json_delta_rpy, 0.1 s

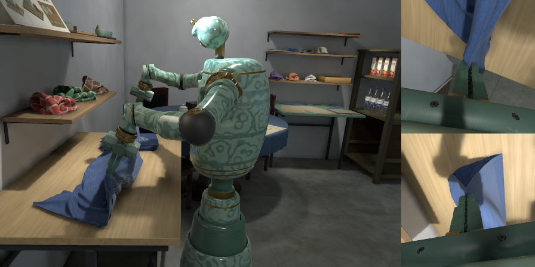R 435 -275 1087, 33 1 -94, -94 0 -33, 1. L 419 321 1000, 39 0 -92, -92 -1 -39, 3. Base. Camera 174 1282 1397, -5 -96 -26, -100 4 5

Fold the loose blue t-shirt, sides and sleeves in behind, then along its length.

{"right": {"position": {"x": 9.2, "y": -1.3, "z": 15.6}, "rotation": {"roll": 0.0, "pitch": -2.6, "yaw": 0.0}, "grip": 0.00}, "left": {"position": {"x": 12.7, "y": 1.6, "z": 14.3}, "rotation": {"roll": -0.2, "pitch": -2.6, "yaw": 0.0}, "grip": 0.00}}
